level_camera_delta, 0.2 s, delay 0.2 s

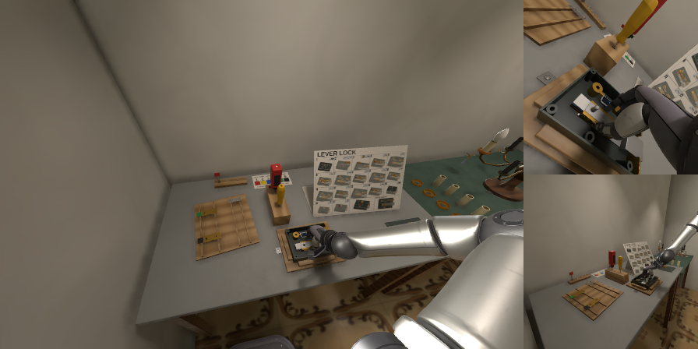R 183 641 310, -12 99 -1, -12 0 99, 14, tips 13 21 105, 13 58 105, 6 37 62, -8 33 55. Base. Camera 1509, 0 68 73, 100 0 0

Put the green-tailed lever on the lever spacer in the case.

R500489501500500500501t500499500i500500500m500500500r500500500 B500500500
